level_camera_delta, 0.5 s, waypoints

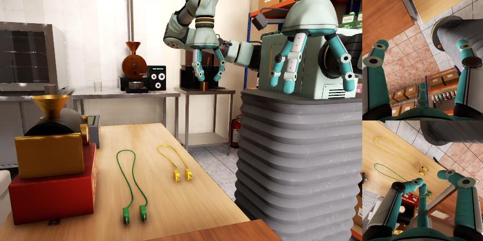R 72 37 814, 0 100 1, 33 1 -94, 23, tips 0 -7 146, 37 22 146, -7 5 146. L 236 32 483, 0 100 1, -33 -1 94, 142, tips 0 82 147, 71 -41 147, -71 -41 147. Base. Camera 1209, 0 22 98, 100 -1 0

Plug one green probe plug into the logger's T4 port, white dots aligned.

R499500506499500500499t500501500i500500500m502499498 L499498505499500500500 B511530517
